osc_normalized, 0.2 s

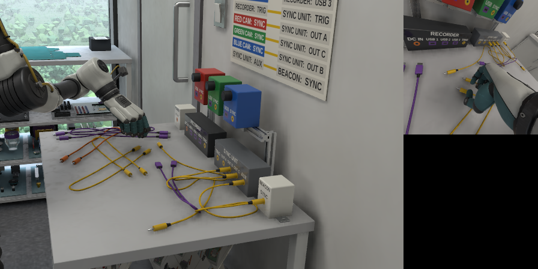R 311 -481 40, 16 -8 -98, -36 -93 2, 6, tips 18 31 106, 18 62 108, 6 43 74, -10 40 66, -21 39 60. Base. Camera -955 -890 494, 94 16 -31, 17 -98 3

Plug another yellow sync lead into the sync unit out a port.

[-0.039, 0.066, -0.045, 0.012, 0.031, 0.059, 0.86, 0.000, 0.000, 0.000, 0.000, 0.000, 0.000, 0.000, 0.000, 0.000, 0.000, 0.000, 0.000, 0.000, 0.000, 0.000, 0.000, 0.000, 0.000]
